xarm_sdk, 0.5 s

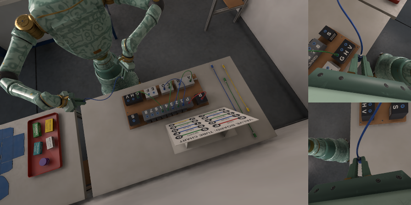R 503 -223 994, -7 44 -89, 100 -1 -8, 12. L 485 72 995, 21 -52 -83, -98 -17 -14, 12. Base. Camera 1009 55 1801, -32 11 -94, 51 86 -7
right.set_servo_cartesian([502.7, -222.5, 994.1, -175.1, -26.1, 87.6])
right.set_gripper_position(90)
left.set_servo_cartesian([484.8, 72.5, 995.3, -170.5, -33.0, -85.5])
left.set_gripper_position(90)
base.move(0.0, 0.0, 0.0)

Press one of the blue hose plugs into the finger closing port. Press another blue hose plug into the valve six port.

right.set_servo_cartesian([519.7, -188.0, 998.2, -178.4, -51.0, 90.1])
right.set_gripper_position(0)
left.set_servo_cartesian([463.1, 5.3, 1000.8, -180.1, -58.0, -76.3])
left.set_gripper_position(2)
base.move(0.1, 0.0, 0.0)
